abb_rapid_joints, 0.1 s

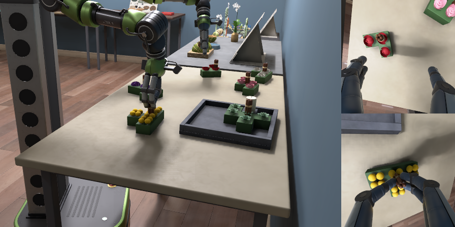R joints 27 -10 95 23 -87 81, 355 -358 75, -10 -27 -96, -33 -90 29, 8, tips 0 -12 143, 12 13 145, -12 15 146. L joints 9 19 69 40 -94 74, 589 223 144, 9 -1 -100, -12 -99 0, 126, tips 0 75 145, 12 -74 147, -12 -74 147. Torso joints 816. Base. Camera 372 -1379 435, 4 93 -36, 100 -3 3
T_ROB_R: MoveAbsJ [27.2,-10.5,94.6,23.0,-87.3,81.1], vmax, fine, tool0;
T_ROB_R: g_MoveTo 8.3;
T_ROB_R: Set_thumb [0.0,-11.8,142.5];
T_ROB_R: Set_index [11.5,12.7,145.1];
T_ROB_R: Set_middle [-11.5,14.6,145.5];
T_ROB_L: MoveAbsJ [8.7,19.2,69.0,40.1,-94.3,73.6], vmax, fine, tool0;
T_ROB_L: g_MoveTo 126.1;
T_ROB_L: Set_thumb [0.0,75.2,145.4];
T_ROB_L: Set_index [11.5,-74.1,146.5];
T_ROB_L: Set_middle [-11.5,-74.1,146.5];
Set_torso [816.1];
Set_base [0.0,0.0,0.0];

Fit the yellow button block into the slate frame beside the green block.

T_ROB_R: MoveAbsJ [27.2,-11.0,97.8,22.9,-89.8,82.1], vmax, fine, tool0;
T_ROB_R: g_MoveTo 0.0;
T_ROB_R: Set_thumb [0.0,9.6,130.2];
T_ROB_R: Set_index [11.5,-5.8,136.4];
T_ROB_R: Set_middle [-11.5,-7.3,135.6];
T_ROB_L: MoveAbsJ [8.7,19.1,69.0,40.1,-94.3,73.6], vmax, fine, tool0;
